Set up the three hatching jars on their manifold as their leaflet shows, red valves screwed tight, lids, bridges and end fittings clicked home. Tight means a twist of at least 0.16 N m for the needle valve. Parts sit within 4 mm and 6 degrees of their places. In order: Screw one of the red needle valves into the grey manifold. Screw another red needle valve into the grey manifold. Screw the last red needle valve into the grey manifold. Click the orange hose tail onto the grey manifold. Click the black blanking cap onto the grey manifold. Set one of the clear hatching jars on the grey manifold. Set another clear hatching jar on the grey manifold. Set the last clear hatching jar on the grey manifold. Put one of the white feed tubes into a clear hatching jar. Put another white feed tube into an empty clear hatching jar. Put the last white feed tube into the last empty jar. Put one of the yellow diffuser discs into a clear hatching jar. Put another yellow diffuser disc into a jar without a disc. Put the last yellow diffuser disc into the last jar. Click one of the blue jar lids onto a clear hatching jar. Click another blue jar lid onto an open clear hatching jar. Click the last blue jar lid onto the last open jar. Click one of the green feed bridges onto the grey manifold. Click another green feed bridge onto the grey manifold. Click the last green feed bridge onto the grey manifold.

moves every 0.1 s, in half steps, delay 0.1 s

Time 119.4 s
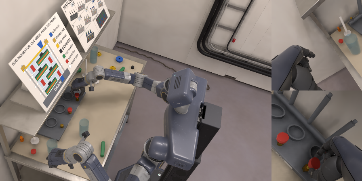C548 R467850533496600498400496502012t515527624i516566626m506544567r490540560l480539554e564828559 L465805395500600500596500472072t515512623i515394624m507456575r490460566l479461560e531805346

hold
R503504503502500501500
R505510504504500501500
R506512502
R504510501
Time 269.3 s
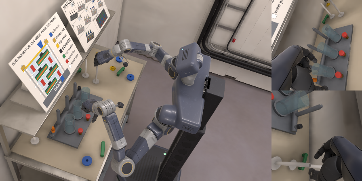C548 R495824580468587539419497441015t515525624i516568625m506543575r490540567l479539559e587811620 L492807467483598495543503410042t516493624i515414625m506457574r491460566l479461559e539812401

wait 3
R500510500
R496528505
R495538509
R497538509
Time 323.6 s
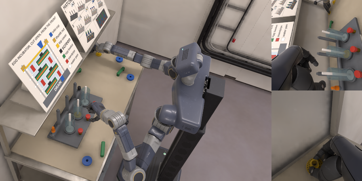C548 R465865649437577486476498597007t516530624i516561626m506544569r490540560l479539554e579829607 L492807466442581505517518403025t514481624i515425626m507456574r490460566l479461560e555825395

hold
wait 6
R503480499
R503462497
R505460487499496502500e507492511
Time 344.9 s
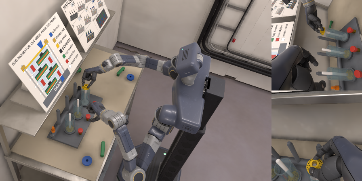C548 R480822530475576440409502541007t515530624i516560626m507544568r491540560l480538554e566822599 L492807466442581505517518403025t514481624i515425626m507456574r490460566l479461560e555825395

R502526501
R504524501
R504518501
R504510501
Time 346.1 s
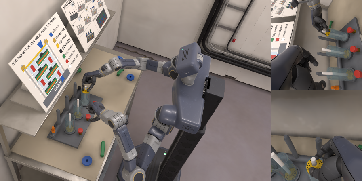C548 R480830530475577441409502541007t515529625i516560626m507544568r491540560l479538555e568827598 L492807466442581505517518403025t514481624i515425626m507456574r490460566l479461560e555825395

Rt500497500i499503500
Rt500496500i499504500
Rt501489500i500513500m500500502r500500502l500500502
Rt500483500i500520500l500500503
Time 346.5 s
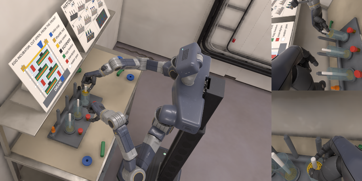C548 R480829530475577441409502541012t514526625i515563626m507544568r491540560l479539554e568827598 L492807466442581505517518403025t514481624i515425626m507456574r490460566l479461560e555825395

Rt500478500i500523500m500500502
Rt500486499i500519499m500500505r500500502l500501503
Ri500509499l500500502
Rt500499500r500500502
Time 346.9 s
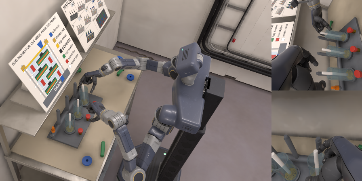C548 R480829530475577441409502541045t515505625i515588626m507543571r491540563l479539558e568827598 L492807466442581505517518403025t514481624i515425626m507456574r490460566l479461560e555825395

Ri500499500r500500502l500500501
hold
R505496504r499500502
R515492516502496501500e509494516
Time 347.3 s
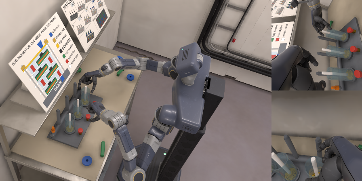C548 R480829530475577441409502541048t515504625i515590625m507543574r491540565l478539559e568827598 L492807466442581505517518403025t514481624i515425626m507456574r490460566l479461560e555825395

R527486531506492502500e522494529
R543484547508488503500e534498535
R554486557510484501500e547502540
R564498565510482501500e563508544
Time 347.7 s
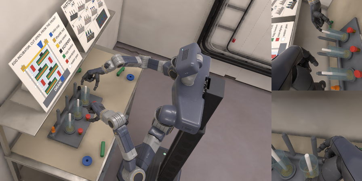C548 R485827536477578442407500536047t515504625i515590625m507543574r490540566l478539560e573826603 L492807466442581505517518403025t514481624i515425626m507456574r490460566l479461560e554825395

R571510570513478500500
R574520571513476500500
R573526570513478500500
R571532568513478500500
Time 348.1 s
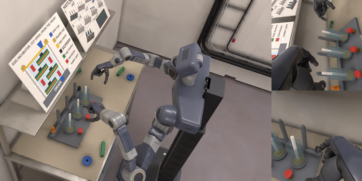C548 R500829551485583447402496522047t515504625i515590625m507543574r490540566l478539560e588829612 L492807466442581505517518403025t514481624i515425626m507456574r490460566l479461560e555825395

R572532566513476498500e584520515
R574532567513476498500e581516510
R573534569513478500500e580518501
R572536566513478500500e576518495
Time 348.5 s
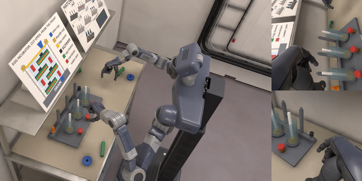C548 R515836566493588453400495505047t515504625i515590625m507543574r490540566l478539560e607835615 L492807466442581505517518403025t514481624i515425626m507456574r490460566l479461560e555825395

R572536566515478499500e569514491
R572536566515478499500e563512489
R570534565513476500500e560508487
R571534563513476500500e556506486
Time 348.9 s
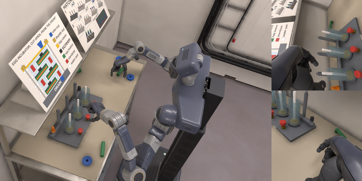C548 R531845581500592462401495488047t515504625i515590625m507543574r490540566l478539560e623839612 L492807466442581505517518403025t514481624i515425626m507456574r490460566l479461560e554825395

R571534563513478498500e552504485
R568532560513480498500e545502486
R558528552511482500500e536500489
R543522539508486501500e525498494
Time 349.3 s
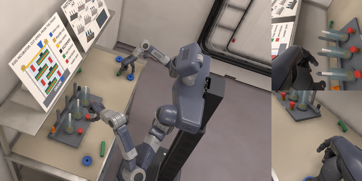C548 R546852595505595471404496472047t515504625i515590625m507543574r490540566l478539560e635840609 L492807466442581505517518403025t514481624i515425626m507456574r490460566l479461560e554825395

R530516528506490500500
R519506513
hold
hold
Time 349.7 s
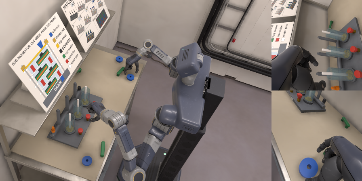C548 R553856602507597475407497464047t515504625i515590625m507543574r490540566l478539560e640840607 L492807466442581505517518403025t514481624i515425626m507456574r490460566l479461560e554825395

R500500500
R500504500t500502500i500495500
R501520496501500498500t500503500i500494500
R502536494i500494500
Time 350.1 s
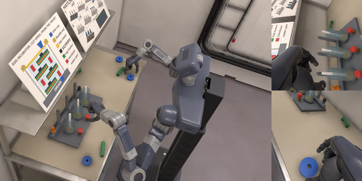C548 R553857602507597475407498464045t515505625i515587625m507543574r490540566l478539560e640840607 L492807466442581505517518403025t514481624i515425626m507456574r490460566l479461560e554825395

R502538494t500503500i500494500
R502532494t500503500i500495500
R501520496i500495500
Rt500503500i500495500
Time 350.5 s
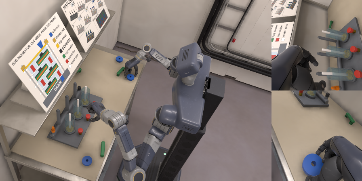C548 R553864601508597475407499464038t515508625i515580625m507543574r490540566l478539560e640844603 L492807466442581505517518403025t514481624i515425626m507456574r490460566l479461560e554825395

Rt500503500i500495500
Rt500503500i499500500
Rt500504500i500496500r500500499
Rt501512499i501487498m500500497r500501498l501500498
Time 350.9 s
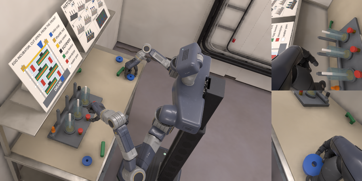C548 R553865601508597476407498464036t515510625i515578625m507543574r490540566l478539560e640844603 L492807466442581505517518403025t514481624i515425626m507456574r490460566l479461560e554825395

Rt502521497i503478495r500500497
Rt502523497i503477495m500500497r500500497l501501497
Rt501525496i503476495m500500497r500500497
Rm500500497r500500497l501500498
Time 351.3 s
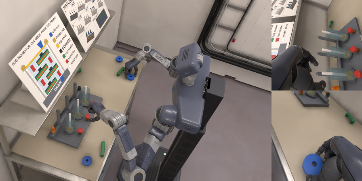C548 R553865601508597476407499464033t515511625i515575625m507543571r490540563l479540557e640844603 L492807466442581505517518403025t514481624i515425626m507456574r490460566l479461560e554825395

Rm500500497r500500497l500500498
Rm500500497l500500498
Rm500500497r500501497l500500498
hold
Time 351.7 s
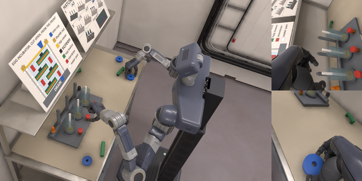C548 R553865601508597476407498464033t515512625i515576625m507544567r490540560l479540554e640844603 L492807466442581505517518403025t514481624i515425626m507456574r490460566l479461560e554825395

Rm500500497r500501497l500501498
R501498496
hold
R503500499m500501499r500501499l500501499
hold
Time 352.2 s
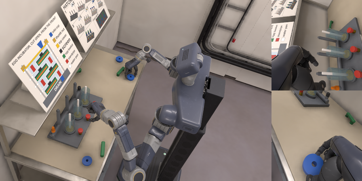C548 R553865600508597476407498464033t515512625i515576625m507544563r490541557l478541552e640844603 L492807466442581505517518403025t514481624i515425626m507456574r490460566l479461560e554825395

hold
Rr500501499l501498501
hold
hold
Rl502499502
hold
Rl501499502
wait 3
R501480498
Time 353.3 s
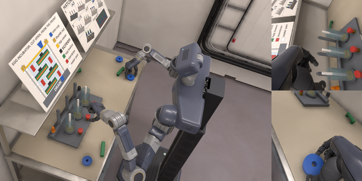C548 R553865601508597476407498464033t515512625i515576625m507545563r490542556l479538554e640845603 L492807466442581505517518403025t514481624i515425626m507456574r490460566l479461560e554825395

R501464498
R495464490
R487472478
R472474460e478488520
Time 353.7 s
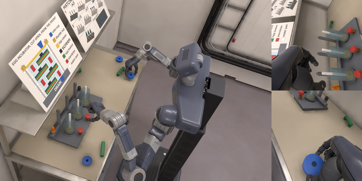C548 R552859599508597476407498464033t515512625i515576625m507545563r490542556l479538554e639843605 L492807466442581505517518403025t514481624i515425626m507456574r490460566l479461560e554825395

R460474445498500499500e466486524
R449470433e453488526
R444466425497500501500e441488523
R443464422e434484525
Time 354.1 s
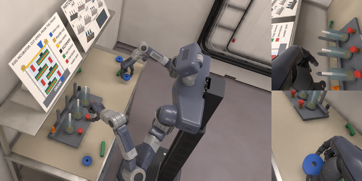C548 R542853587508596475407499464033t515512625i515576625m507545563r490542556l479538554e632840610 L492807466442581505517518403025t514481624i515425626m507456574r490460566l479461560e554825395

R443466422e428480523
R443466422e421478521
R443464422499502504500e416474515
R443464422e414472510
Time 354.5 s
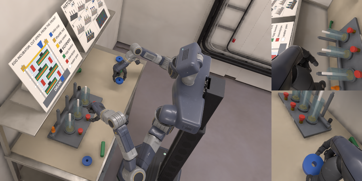C548 R530845570508596474407498464033t515512625i515576625m507545563r490542556l479538554e615835615 L492807466442581505517518403025t514481624i515425626m507456574r490460566l479461560e554825395

R442464424497500501500e408470501
R442464424497500501500e406466494
R443464422e409462489
R443464422e409462480
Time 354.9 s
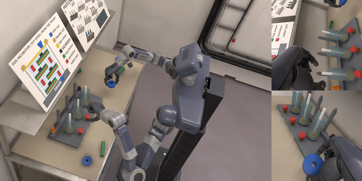C548 R516838553507596473407497465033t515512625i515576625m507545563r490542556l479538554e595828616 L492807466442581505517518403025t514481624i515425626m507456574r490460566l479461560e554825395

R442464424e412462473
R444462425e416458468
R444460425497502501500e420458461
R444460425e425458454
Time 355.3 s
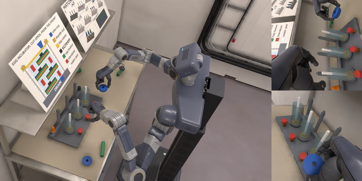C548 R503830536507596473406497465033t515512625i515576625m507545563r490542556l479538554e576819610 L492807466442581505517518403025t514481624i515425626m507456574r490460566l479461560e555825395

R446458426
R446458426499500502500
R443458427
R440462430
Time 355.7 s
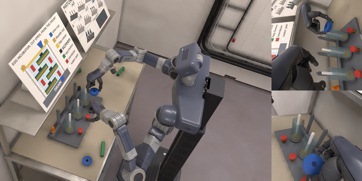C548 R491821519507596472406497465033t515512625i515576625m507545563r490542556l479538554e560809598 L492807466442581505517518403025t514481624i515425626m507456574r490460566l479461560e554825395

R440468436e453458430
R440482447502500501500e462460433
R445496459
R454504473502500501500
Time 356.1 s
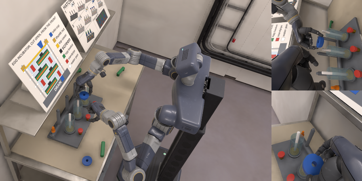C548 R477816506508596473406498465033t515512625i515576625m507545563r490542556l479538554e549800583 L492807466442581505517518403025t514481624i515425626m507456574r490460566l479461560e554825395

R467508486502500501500
R484506497
R497502501500500500500
hold
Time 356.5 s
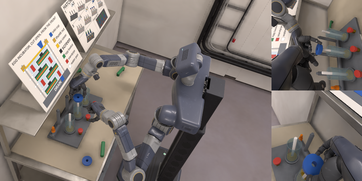C548 R471817502508596474407498464033t515512625i515576625m507545563r490542556l479538554e546797574 L492807466442581505517518403025t514481624i515425626m507456574r490460566l479461560e554825395

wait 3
R503498503
hold
R503498503
R503498503
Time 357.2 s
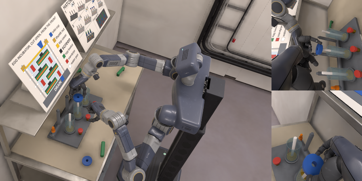C548 R471817503509596474407499464033t515512625i515576625m507545563r490542556l479538554e546797574 L492807466442581505517518403025t514481624i515425626m507456574r490460566l479461560e554825395

hold
hold
R503504503501500503500
R505508504503500503500
R505510504
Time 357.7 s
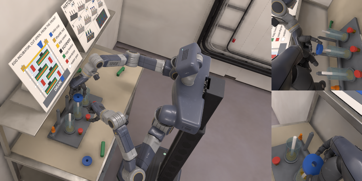C548 R471818503508596475407498464033t515512625i515576625m507545563r490542556l479538554e546798575 L492807466442581505517518403025t514481624i515425626m507456574r490460566l479461560e554825395

R504508501
R504508501
R504508501
hold
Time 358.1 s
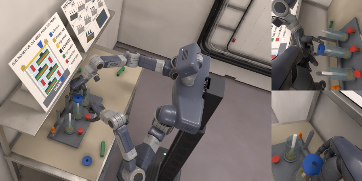C548 R471820503507597475407498464033t515512625i515576625m507545563r490542556l479538554e546799575 L492807466442581505517518403025t514481624i515425626m507456574r490460566l479461560e554825395

hold
hold
R502512501499500497500
R502524501498500493500
